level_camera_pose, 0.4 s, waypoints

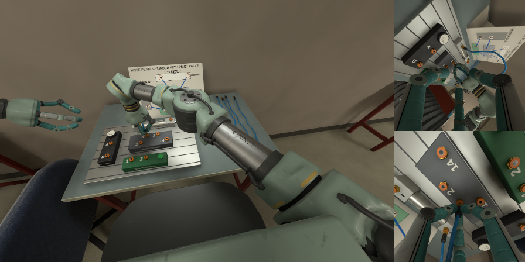R -251 474 425, 0 100 6, -86 4 -51, 7, tips 0 -12 145, 9 5 145, -11 6 146. L -461 343 369, 62 65 44, -24 -38 89, 44, tips 0 30 147, 26 -15 147, -26 -15 147. Base. Head -10 48. Camera 573, 0 75 67, 100 0 0
R437619356500600506414504449007t500500500i500500500m500500500 L385586342562565544476462589044t500500500i500500500m500500500 B500500500 E500500

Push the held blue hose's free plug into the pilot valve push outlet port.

R437617356500600506414503449000t500514493i482490488m519490488 Lm501500500
